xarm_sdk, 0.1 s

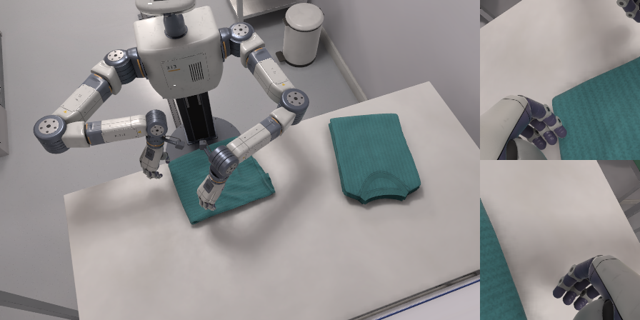R 398 -171 87, -15 17 -97, 65 -72 -23, 42, tips 14 19 124, 21 75 125, 4 75 125, -12 76 122, -28 78 109. L 561 -10 111, -10 25 -96, -37 89 27, 42, tips 15 -19 124, 21 -76 125, 4 -75 125, -12 -76 122, -28 -78 109. Base. Camera 1085 -11 1333, -45 9 -89, 26 97 -4
right.set_servo_cartesian([398.1, -171.4, 87.1, -167.0, 0.2, 42.3])
right.set_gripper_position(369)
right.move_thumb(14.4, 18.5, 124.1)
right.move_index(21.1, 75.1, 125.3)
right.move_middle(3.9, 75.2, 125.0)
right.move_ring(-12.5, 75.9, 121.8)
right.move_little(-27.9, 78.4, 109.0)
left.set_servo_cartesian([561.1, -9.6, 110.9, 164.4, -0.1, -157.6])
left.set_gripper_position(371)
left.move_thumb(15.1, -18.5, 124.0)
left.move_index(21.1, -75.6, 125.1)
left.move_middle(3.9, -75.3, 125.1)
left.move_ring(-12.2, -76.4, 121.9)
left.move_little(-27.5, -77.8, 109.2)
base.move(0.0, 0.0, 0.0)

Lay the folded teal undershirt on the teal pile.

right.set_servo_cartesian([398.3, -166.4, 81.1, -166.9, 0.2, 42.5])
right.set_gripper_position(370)
right.move_thumb(14.6, 18.2, 124.1)
right.move_index(21.1, 75.3, 125.4)
right.move_middle(3.9, 75.3, 125.1)
right.move_ring(-12.5, 76.2, 121.8)
right.move_little(-27.9, 78.2, 109.0)
left.set_servo_cartesian([563.9, -44.9, 105.8, 165.1, 0.2, -156.1])
left.set_gripper_position(372)
left.move_thumb(15.3, -18.2, 124.0)
left.move_index(21.0, -75.8, 125.1)
left.move_middle(3.8, -75.4, 125.1)
left.move_ring(-12.2, -76.2, 121.9)
left.move_little(-27.4, -78.4, 109.2)
